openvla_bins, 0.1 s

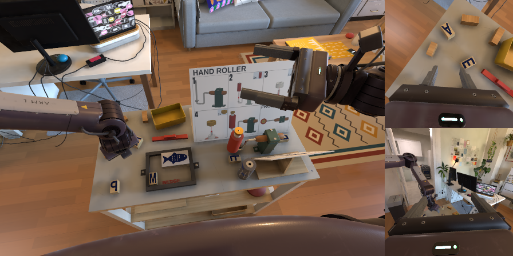R 122 -114 369, -93 -25 26, 34 -85 41, 110. L -259 79 698, -26 25 94, 78 -52 35, 54. Base. Head -8 56. Camera 693, 0 -56 -83

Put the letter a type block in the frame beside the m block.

128 128 128 128 128 128 255 122 124 131 128 137 139 125 128 128 128 128 128
